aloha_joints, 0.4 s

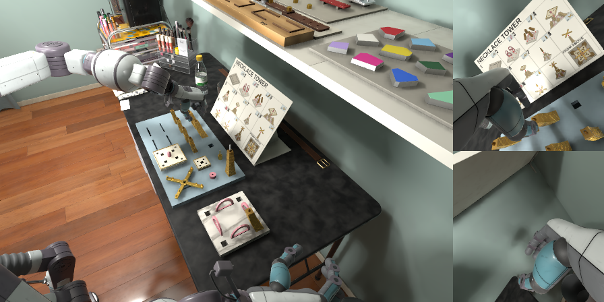R joints 39 21 46 121 33 -65 66, 648 -640 997, 90 31 -30, 32 -95 0, 45, tips 21 26 153, 30 91 154, 6 91 154. L joints 111 38 -86 102 40 -72 60, 842 88 862, 12 12 -98, -98 15 -10, 20, tips 21 -30 153, 22 -86 155, 9 -54 93. Torso joints 362. Base. Camera 372 -719 1540, 44 57 -70, 78 -63 -2
[1.939, 0.664, -1.510, 1.780, 0.694, -1.252, 1.053, 0.17, 0.021, -0.030, 0.153, 0.022, -0.086, 0.155, 0.009, -0.054, 0.093, 0.680, 0.359, 0.795, 2.108, 0.582, -1.142, 1.160, 0.38, 0.021, 0.026, 0.153, 0.030, 0.091, 0.154, 0.006, 0.091, 0.154, 0.362, 0.000, 0.000, 0.000]

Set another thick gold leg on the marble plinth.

[1.934, 0.666, -1.518, 1.775, 0.682, -1.240, 1.059, 0.17, 0.021, -0.030, 0.153, 0.022, -0.086, 0.155, 0.009, -0.054, 0.093, 0.681, 0.360, 0.795, 2.109, 0.581, -1.144, 1.161, 0.38, 0.022, 0.025, 0.153, 0.030, 0.091, 0.154, 0.006, 0.091, 0.154, 0.361, 0.000, 0.000, 0.000]
